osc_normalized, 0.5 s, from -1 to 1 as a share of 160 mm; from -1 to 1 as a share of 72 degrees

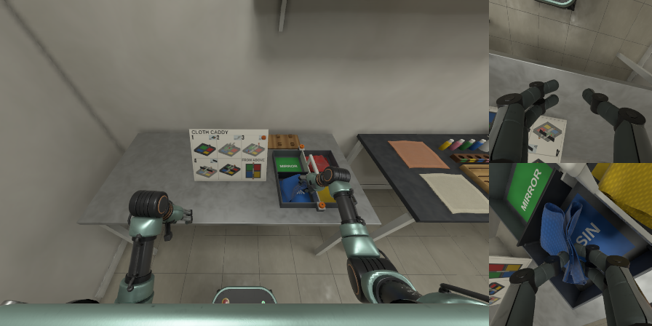R 594 -296 894, 41 20 -89, -64 -63 -44, 2, tips 0 -10 145, 12 10 147, -12 9 146. L 382 249 972, 21 0 -98, -17 98 -4, 32, tips 0 25 145, 12 -24 146, -12 -24 147. Base. Head 0 49. Camera 131 -1 1595, 66 0 -75, 0 -100 0

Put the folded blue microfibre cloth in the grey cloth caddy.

[-0.076, -0.075, -0.229, -0.112, 0.087, -0.003, 1.00, 0.000, 0.000, 0.000, 0.000, 0.000, 0.000, 0.000, 0.000, 0.000, 0.000, 0.000, 0.000, 0.000, 0.000, 0.000, 0.49, 0.000, 0.000, 0.000, 0.000, 0.000, 0.000, 0.000, 0.000, 0.000, 0.000, 0.000, 0.000, 0.000, 0.000]
